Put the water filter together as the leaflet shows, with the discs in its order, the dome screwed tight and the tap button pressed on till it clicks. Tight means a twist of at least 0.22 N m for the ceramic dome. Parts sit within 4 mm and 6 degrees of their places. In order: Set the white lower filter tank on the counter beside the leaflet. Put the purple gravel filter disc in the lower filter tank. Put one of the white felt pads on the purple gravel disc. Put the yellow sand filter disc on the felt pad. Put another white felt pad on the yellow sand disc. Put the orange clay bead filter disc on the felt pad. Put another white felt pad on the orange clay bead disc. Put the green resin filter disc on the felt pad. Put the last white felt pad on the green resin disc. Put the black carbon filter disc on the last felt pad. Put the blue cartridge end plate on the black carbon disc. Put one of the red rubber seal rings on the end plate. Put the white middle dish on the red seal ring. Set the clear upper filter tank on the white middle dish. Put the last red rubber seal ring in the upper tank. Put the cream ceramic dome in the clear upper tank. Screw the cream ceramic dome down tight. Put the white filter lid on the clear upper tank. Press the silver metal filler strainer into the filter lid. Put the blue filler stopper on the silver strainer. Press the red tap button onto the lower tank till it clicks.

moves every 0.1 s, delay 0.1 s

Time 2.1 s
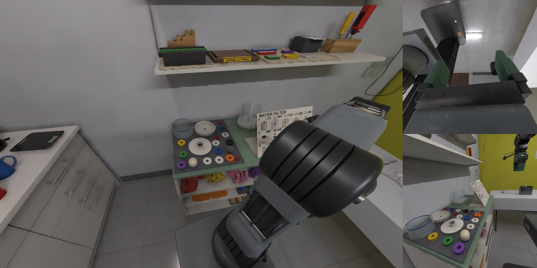C542 R605600324500600500595500532094e535539277

B502500424
B502500420
B501500417
B501500415
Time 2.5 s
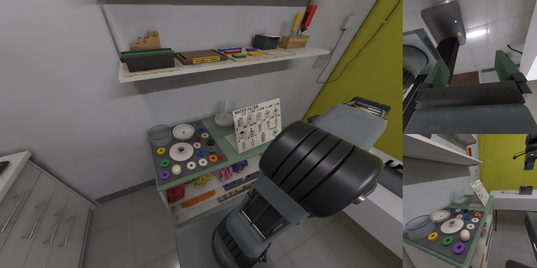C542 R605600324500600500595500532094e535539277

B501500413
B502500413
B502500414
B502500416
